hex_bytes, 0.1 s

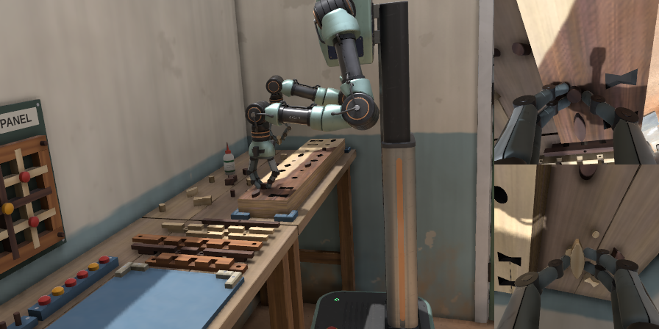R 102 423 2203, 0 99 14, -100 0 1, 17, tips 0 -17 146, 12 18 147, -12 17 147. L 14 458 1605, -1 100 1, 84 2 -55, 17, tips 0 16 145, 12 -20 147, -12 -17 147. Base. Camera 534, -2 23 97, 100 9 0

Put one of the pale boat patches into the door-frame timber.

800800800800800800FC58008008008008008008008008008037E07B3800800800D078008107FD800800800800800800800800800
